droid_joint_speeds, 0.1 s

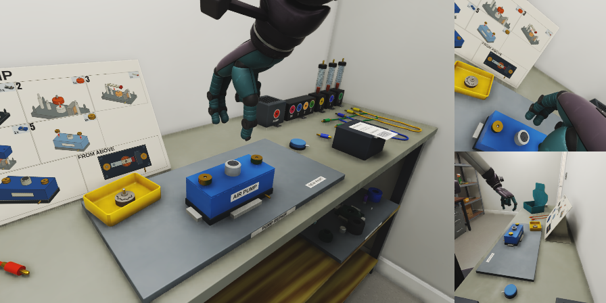R joints 10 68 62 118 58 -66 -65, 443 258 212, 0 0 -100, 99 10 0, 60, tips 15 10 124, 24 84 125, 6 84 125, -10 40 66, -21 39 59. Torso joints 886. Camera 72 455 369, 80 -41 -45, -43 -90 5

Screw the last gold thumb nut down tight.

done
